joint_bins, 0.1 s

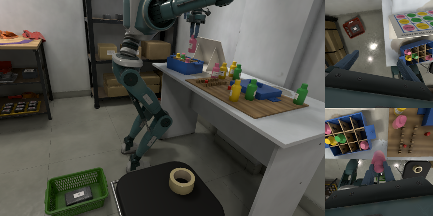R joints 113 46 -93 132 -69 90 66, 305 -142 1015, 0 0 -100, 33 -94 0, 25. L joints 136 51 -125 83 -64 96 10, 482 351 1108, 1 0 -100, -26 -97 0, 110. Torso joints 355. Base. Camera -321 -1284 1119, 33 84 -43, 94 -34 7

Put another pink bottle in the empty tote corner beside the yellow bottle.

125 108 128 121 126 123 126 40 128 128 128 128 128 128 128 255 128 128 128 128
